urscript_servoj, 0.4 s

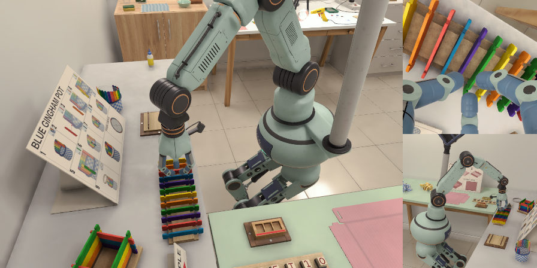R joints -26 21 99 -6 51 -56, 431 214 95, 0 0 -100, 9 100 0, 16, tips 0 -16 146, 14 8 146, -14 8 146. Torso joints 191. Base. Camera 481 720 674, -18 -73 -66, -97 23 1
servoj([-0.4522, 0.3737, 1.7221, -0.1042, 0.8844, -0.9730])
rq_move(227)
set_thumb([0.000, -0.016, 0.146])
set_index([0.014, 0.008, 0.146])
set_middle([-0.014, 0.008, 0.146])
set_torso([0.191])
set_base([0.000, 0.000, 0.0000])

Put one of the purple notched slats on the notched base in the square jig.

servoj([-0.4455, 0.4146, 1.7299, -0.1072, 0.8353, -0.9857])
rq_move(226)
set_thumb([0.000, -0.016, 0.147])
set_index([0.014, 0.008, 0.147])
set_middle([-0.014, 0.008, 0.147])
